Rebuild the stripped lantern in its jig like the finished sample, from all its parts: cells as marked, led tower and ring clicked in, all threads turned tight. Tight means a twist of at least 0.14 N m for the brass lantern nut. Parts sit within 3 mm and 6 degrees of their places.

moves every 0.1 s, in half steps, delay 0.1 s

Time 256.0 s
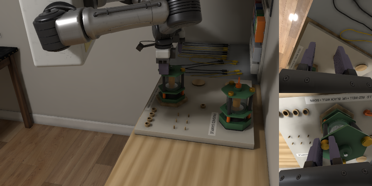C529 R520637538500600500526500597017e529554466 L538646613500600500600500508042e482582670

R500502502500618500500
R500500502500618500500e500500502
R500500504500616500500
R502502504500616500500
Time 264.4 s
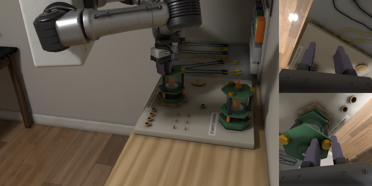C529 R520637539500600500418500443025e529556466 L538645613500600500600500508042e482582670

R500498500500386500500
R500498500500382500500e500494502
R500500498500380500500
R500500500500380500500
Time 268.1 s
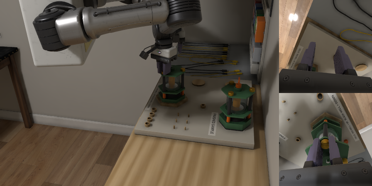C529 R520637538500600500434500575017e529554466 L538645613500600500600500508042e482581670

R500500502500618500500
R500500502500618500500
R500500502500620500500e500498500
R500500502500620500500
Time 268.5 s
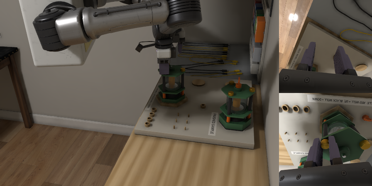C529 R520637538500600500515500599017e529554466 L538645613500600500600500508042e482581670

R500500502500618500500
R500500502500618500500e500500500
R500502502500620500500
R500502502500620500500
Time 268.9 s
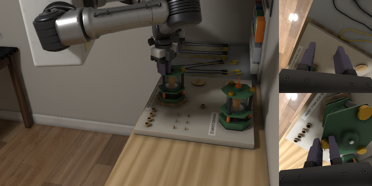C529 R519637538500600500585500553017e529554466 L538646613500600500600500508042e482581670

R502502502502618500500e500502498
R502502502502618500500
R502502502500620500500
R502502502500620500500e500502502
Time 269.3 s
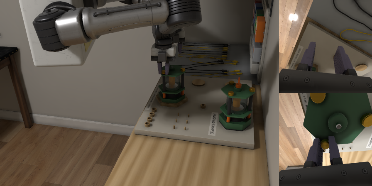C529 R519637538500600500595500469017e529554466 L538645613500600500600500508042e482581670

R502502502500618500500
R502502502500618500500
R504502502500620500500
R504502502500620498500e500500500
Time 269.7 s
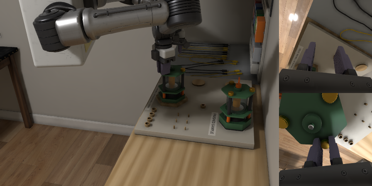C529 R519637538499600500538500407017e529555466 L538646613500600500600500508042e482582670

R504502502500620498500
R502502500500618500500
R502502500500620500500e500500498
R504502500500612498510
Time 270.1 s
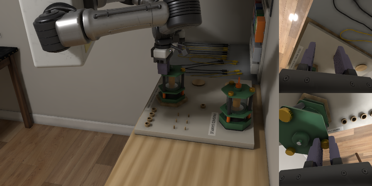C529 R519637539499600500453500412017e529556466 L538645613500600500600500508042e482582670

R504500500500570498508
R504500500500526500500
hold
hold
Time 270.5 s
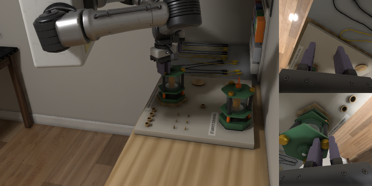C529 R519637539499600500415500448017e529556466 L538645613500600500600500508042e482582670

hold
R498502500500492500500
R498500500500452500500
R500500500500408500500e500494502
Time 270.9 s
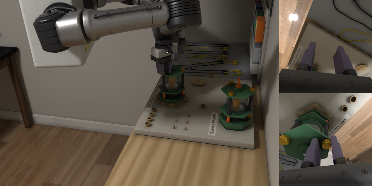C529 R520637539500600500416500446025e529556466 L538645613500600500600500508042e482582670

R502500500500386500500
R500500500500382500500
R498500500500382500500e500496500
R500500500500380500500
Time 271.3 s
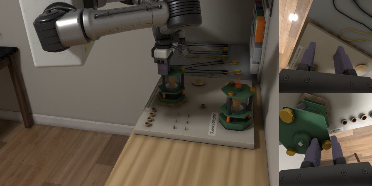C529 R520637539500600500475500403025e529556466 L538645613500600500600500508042e482582670

R502500500500380500500e500492502
R500500500500382500500
R500498500500382500500
R500500500500380500500e500500500
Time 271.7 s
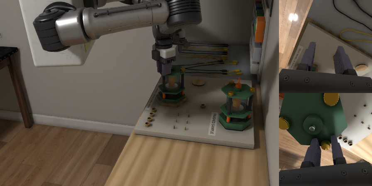C529 R520637539500600500558500419025e529554466 L538645613500600500600500508042e482581670

R500500500500380500500
R500500500500382500500e500496500
R500500500500382500500
R500500500500380500500e500496500
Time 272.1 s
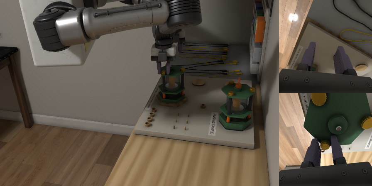C529 R520637539500600500600500492025e529554466 L538645613500600500600500508042e482581670

R500500500500380500500
R500500500500382500500e500496500
R500500500500382500500
R500500500500382500500
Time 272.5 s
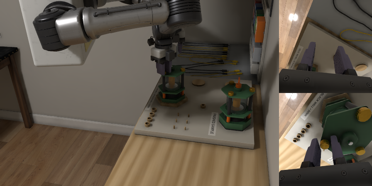C529 R520637539500600500570500571025e529554466 L538645613500600500600500508042e482581670

R500500500500382500500e500498500
R500500500500380500500
R500498500500380500500e500496502
R500500500500382500500
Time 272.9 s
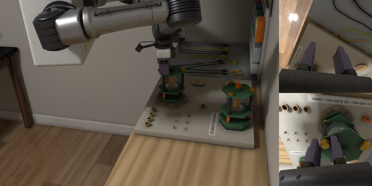C529 R520637539500600500491500600025e529554466 L538645613500600500600500508042e482581670

R500500500500382500500e500498502
R500500500500380500487
R500498500500380500500e498494502
R500500500500390500500
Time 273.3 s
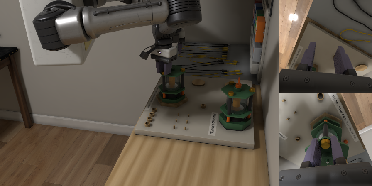C529 R520637539500600500418500557025e529554466 L538646613500600500600500508042e483581670

R500500500500430500500
hold
R502498500500496500500
hold
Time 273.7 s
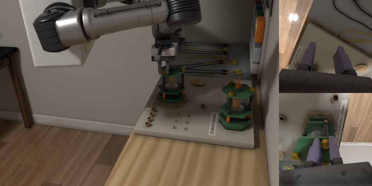C529 R519637539500600500400500508018e529554466 L538645613500600500600500508042e482582670

R502498500500500500494
hold
R500500500
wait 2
R502498500500548500500
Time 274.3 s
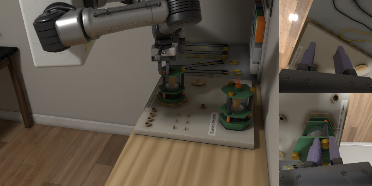C529 R519637539500600500400500508017e529554466 L538645613500600500600500508042e482582670

R502498500500596500500e500496500
R500500500500618500500
R500500500500618500500
R500500500500618500500e500498500
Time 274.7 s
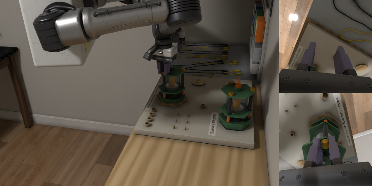C529 R520637539500600500419500559017e529554467 L538645613500600500600500508042e482581670

R500498500500620500500
R500500502500620500500
R500500502500618500500e500498500
R500500502500618500500
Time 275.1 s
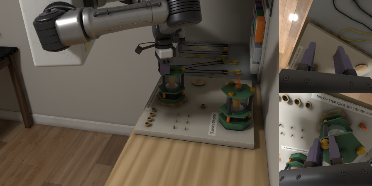C529 R520637538500600500493500600017e529554466 L538645613500600500600500508042e482581670

R500500502500620500500
R500500502502620500500e500502498
R500500502502618500500
R500500502500618500500
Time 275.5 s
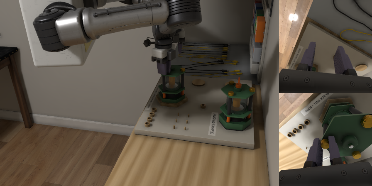C529 R519637538500600500572500570017e529554466 L538645613500600500600500508042e482581670

R502500502500620500500e500498504
R502500502500620500500
R502500502500620500500
R502502502500618500500
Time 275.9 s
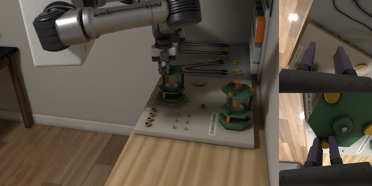C529 R519637538500600500599500490017e529554466 L538645613500600500600500508042e482581670

R502502502500618500500e500500500
R502502502500620498500
R502502502500620498500
R502502502502618500500e500502498
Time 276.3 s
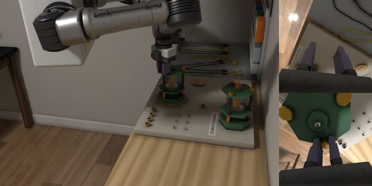C529 R519637538500600500556500417017e529554466 L538646613500600500600500508042e482582670

R502502500502618500500
R502502500500620500500
R502502500500620500500
R502502500500618500500e500500502
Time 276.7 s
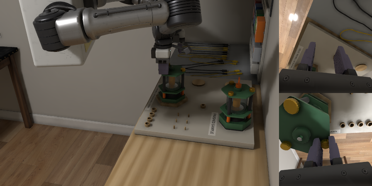C529 R519637539499600500473500404017e529555466 L538645613500600500600500508042e482581670

R502500500500610498510
R504500500500572498508
R502500500500528500500
hold
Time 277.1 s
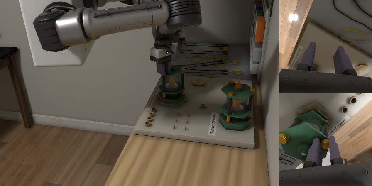C529 R519637539500600500416500446023e529555466 L538645613500600500600500508042e482581670

R500500500500492500500
R500500500500452500500
R500500500500408500500
R500500500500388500500e500496502
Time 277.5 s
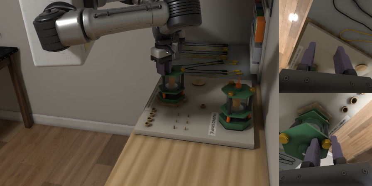C529 R520637539500600500423500437025e529556466 L538645613500600500600500508042e482581670

R500500500500384500500
R500500500500384500500
R500500500500384500500e500496502
R500500500500384500500
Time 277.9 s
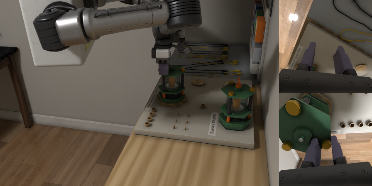C529 R520637539500600500495500400025e529556466 L538645613500600500600500508042e482581670

R500500500500382500500e500494502
R500500500500382500500
R500500500500384500500
R500500500500384500500e500496500
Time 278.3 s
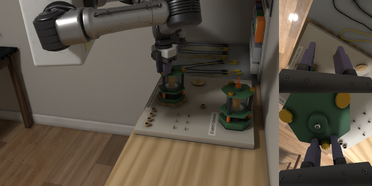C529 R520637539500600500572500431025e529555466 L538645613500600500600500508042e482581670

R500500500500384500500
R500498500500382500500
R500500500500384500500e500498500
R500500500500384500500
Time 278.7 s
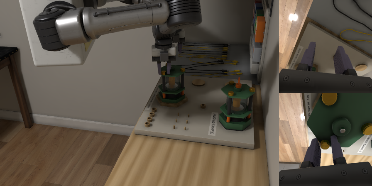C529 R520637539500600500600500509025e529555466 L538645613500600500600500508042e482581670

R500500500500382500500e500496500
R500500500502382500500
R500500500500384500500e500496500
R500500500500384500500
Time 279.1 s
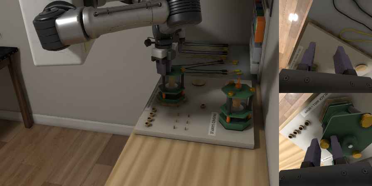C529 R520637539500600500559500581025e529554466 L538645613500600500600500508042e482581670

R500498500500384500500e500496502
R500500500500384500500
R500500500500384500483e500498500
R500500500500382500500
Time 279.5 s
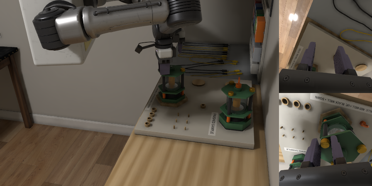C529 R520637539500600500478500598025e529554466 L538645613500600500600500508042e483581670

R500498500500392500500e498494500
R500500500500430500500
hold
hold
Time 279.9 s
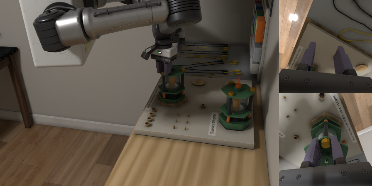C529 R520637539500600500419500559025e529554467 L538646613500600500600500508042e482582670

hold
R500500500500500500500
hold
hold
R500500500500542500500
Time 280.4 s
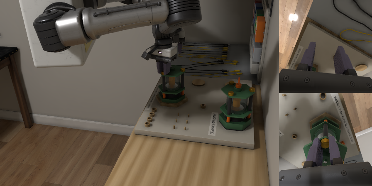C529 R519637539500600500418500557018e529553467 L538645613500600500600500508042e482582670

R500500500500586500500
R500500500500604500500e500496500
R500500500500606500500
R500500500500606500500
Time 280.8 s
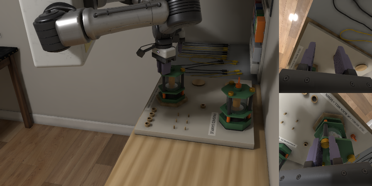C529 R520637539500600500455500589018e529554466 L538645613500600500600500508042e482582670

R500500502500606500500
R500500502500604500500e500496502
R500500502500598500500
R500500502500562500500
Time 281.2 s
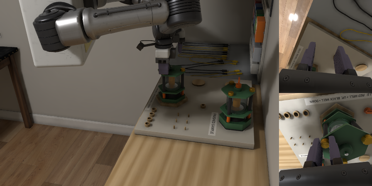C529 R520637538500600500530500595018e529554466 L538645613500600500600500508042e482582670

R500500502500524500500
hold
hold
R500502502502540500500
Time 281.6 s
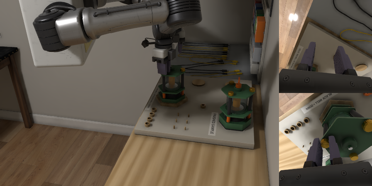C529 R520637538500600500555501583018e529554466 L538645613500600500600500508042e482582670

R500502502502580500500
R500500502500598500500e500498504
R502500504500600500500
R502500504500600500500
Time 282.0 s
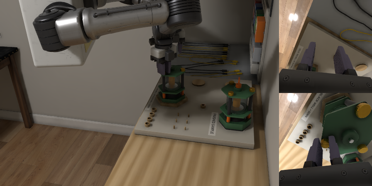C529 R519637538500600500587500550018e529554466 L538646613500600500600500508042e482582670

R502502502500600500500
R502502502500600498500e500498500
R502502502500600498500
R502502502500600500500
